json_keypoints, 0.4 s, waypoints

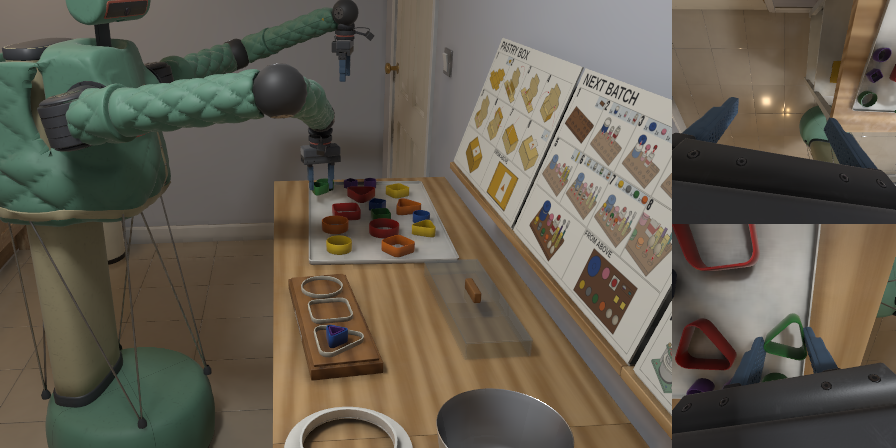R 616 167 60, 0 0 -100, -91 -41 0, 48. L 630 609 314, 0 0 -100, 0 -100 0, 110. Base. Camera 930 -1704 704, -13 92 -38, 99 14 0
{"right": {"points": [616.0, 167.3, 180.0, 647.5, 180.6, 60.1, 585.5, 152.8, 60.0]}, "left": {"points": [630.3, 609.1, 434.0, 630.2, 544.2, 314.0, 630.1, 674.2, 314.0]}, "base": [0.0, 0.0, 0.000]}

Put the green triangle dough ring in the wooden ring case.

{"right": {"points": [635.1, 81.4, 222.3, 661.8, 92.6, 102.2, 608.1, 69.2, 102.4]}, "left": {"points": [630.3, 607.9, 434.8, 630.1, 543.0, 314.8, 629.9, 673.0, 314.9]}, "base": [0.0, 0.1, 0.000]}
